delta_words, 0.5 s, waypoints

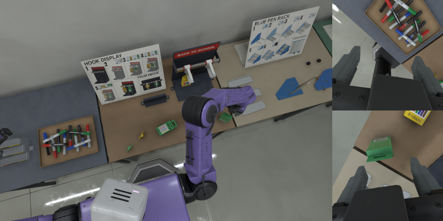R 346 954 304, 0 100 0, -87 0 48, 78. L -619 739 85, 0 100 0, 63 0 77, 94. Base. Camera 1919, 0 95 30, 100 0 0

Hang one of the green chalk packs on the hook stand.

R right 8 down 46 near 15 L right 1 B500500500
